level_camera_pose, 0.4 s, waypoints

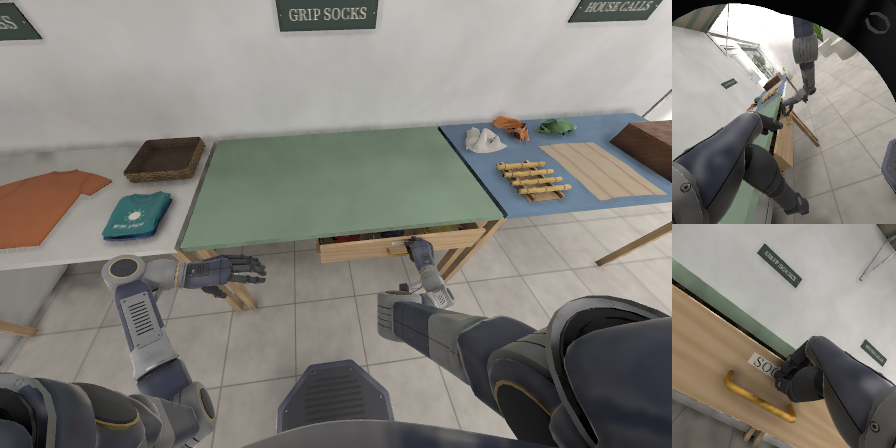R 282 745 474, -9 65 75, -8 -76 65, 0, tips 14 41 124, 22 51 126, 4 49 124, -12 51 122, -27 53 109. L -248 573 235, 41 91 11, -88 42 -22, 96, tips 15 18 120, 21 -108 123, 4 -112 122, -12 -113 118, -28 -110 98. Base. Camera 1491, 0 79 61, 100 0 0
R571686369491565575492424565000t500500500i500500500m500500500r500500500l500500500 L438643309541591511412542478096t500500500i500500500m500500500r500500500l500500500 B500500500

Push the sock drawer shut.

R570686375490564576492423564000t501503499i500497499m500502501 L438643309541591510412542478096i500496497
